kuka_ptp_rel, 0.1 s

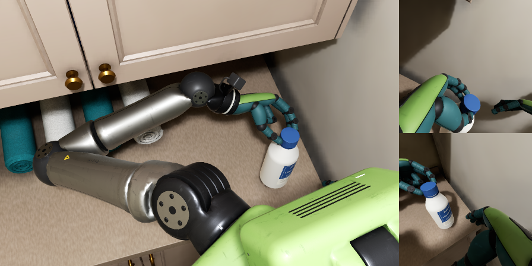R joints 149 -13 -144 141 165 33 53, 296 81 1036, -29 55 -78, 95 23 -20, 96, tips 15 -13 123, 21 106 124, 4 106 125, -13 107 122, -28 104 102. L joints -37 56 39 140 97 -51 47, 347 234 1085, -1 -86 -50, -99 -5 9, 31, tips 12 -28 124, 23 -75 125, 5 -73 125, -10 -43 56, -22 -42 51. Camera -136 51 1894, 37 34 -86, 71 -71 3

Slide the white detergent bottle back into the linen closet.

L: PTP_REL {A1 -0.76, A2 -1.41, A3 0.80, A4 0.12, A5 -4.25, A6 0.78, A7 2.66}
L: GRIP(16.4)
